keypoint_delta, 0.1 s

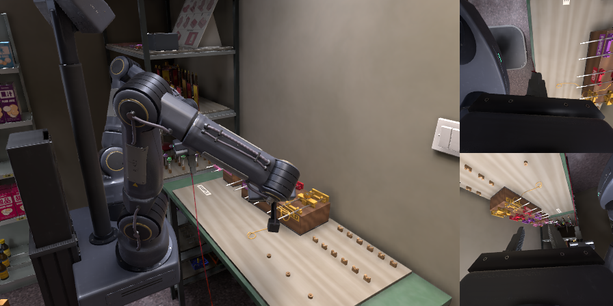R 91 439 766, -2 62 79, -100 1 -4, 50. L -141 487 1052, 6 100 3, 94 -7 35, 0. Base. Camera 1522, -1 37 93, 100 2 0

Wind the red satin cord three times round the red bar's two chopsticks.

R501501498501500500501500500 L501500498500500500500500500 B500500500
